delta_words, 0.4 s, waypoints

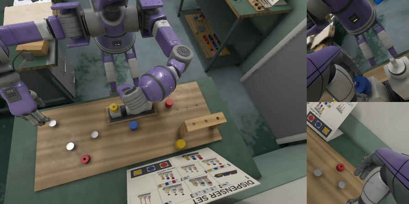R -365 527 193, 0 100 0, 42 0 -91, 51, tips 14 14 124, 24 79 125, 7 80 125, -10 40 66. L -68 625 298, -5 100 -3, 44 -1 -90, 35, tips 15 -19 124, 23 -70 125, 6 -68 125, -10 -43 56. Base. Camera 766, 6 90 42, 100 -7 0

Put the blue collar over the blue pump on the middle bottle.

R right 0 open 1t500499500i500500500r500500500 L left 2 ccw 9 tipright 1 open 6t500502500i500496500m500497500r500502501 B500500500
